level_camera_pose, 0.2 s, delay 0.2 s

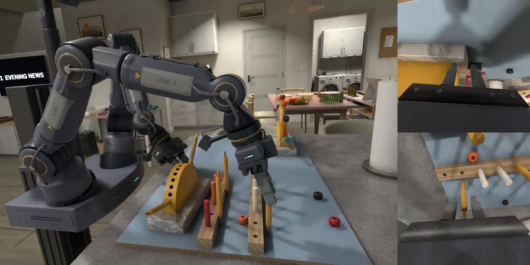R 128 255 456, 33 94 -8, 25 0 97, 30. L -45 306 702, 64 68 -35, 47 2 88, 30. Base. Camera 361, -2 25 97, 100 7 0
R532564364533594492525500597030 L489577426564568465547502588030 B500500500

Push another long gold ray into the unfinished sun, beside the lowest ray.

R532564364533594492525500597000 L489580426563571467547500588030
